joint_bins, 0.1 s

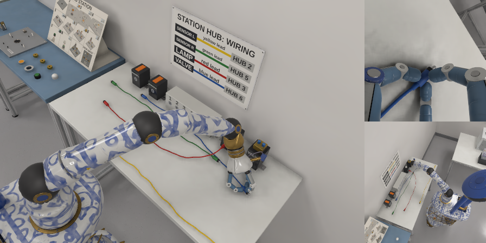R joints 24 64 0 54 139 -62 -18, 590 -396 8, -15 -57 -81, -95 -16 29, 14, tips 0 -16 133, 12 7 132, -12 8 133. Torso joints 537. Base. Camera -17 -563 970, 53 43 -73, 68 -73 6

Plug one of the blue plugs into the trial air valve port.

128 127 128 129 128 128 128 0 128 129 128 127 127 127 130 127 127 128 128 128 128
